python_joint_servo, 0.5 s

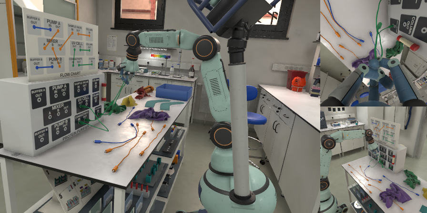R joints 7 3 79 -12 70 39, 506 -111 270, 27 -26 -93, 68 -63 37, 17, tips 0 31 94, -4 -3 134, 13 -6 112. Torso joints 145. Base. Camera 10 928 455, 27 -93 -25, -95 -29 8
arm.servo_j([0.120, 0.053, 1.372, -0.216, 1.214, 0.681])
arm.gripper.move(0.017)
arm.move_thumb(0.000, 0.031, 0.094)
arm.move_index(-0.004, -0.003, 0.134)
arm.move_middle(0.013, -0.006, 0.112)
torso.move(0.145)
base.move(0.000, 0.000, 0.000)

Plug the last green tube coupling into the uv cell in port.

arm.servo_j([0.125, 0.070, 1.264, -0.208, 1.308, 0.661])
arm.gripper.move(0.022)
arm.move_thumb(0.000, 0.028, 0.102)
arm.move_index(-0.006, -0.004, 0.132)
arm.move_middle(0.018, -0.011, 0.096)
